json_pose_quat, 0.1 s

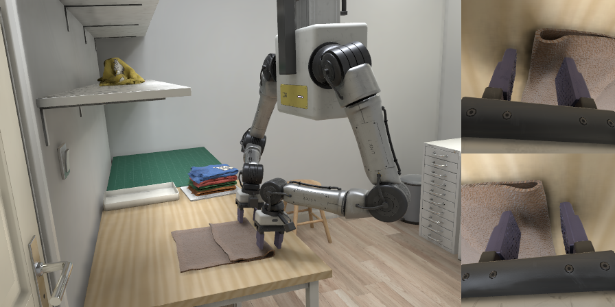R 231 -116 30, 15 0 -99, -99 1 -15, 50. L 232 104 30, 15 -1 -99, 99 -1 15, 49. Base. Camera 608 1152 576, -24 -95 -22, -96 26 -6
{"right": {"position": [0.231, -0.116, 0.030], "rotation": [0.055, -0.702, 0.708, -0.054], "gripper": 0.050}, "left": {"position": [0.232, 0.104, 0.030], "rotation": [0.056, 0.709, 0.701, 0.053], "gripper": 0.049}, "base": [0.000, 0.000, 0.000]}

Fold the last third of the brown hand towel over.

{"right": {"position": [0.231, -0.116, 0.029]}, "left": {"position": [0.233, 0.103, 0.028]}}
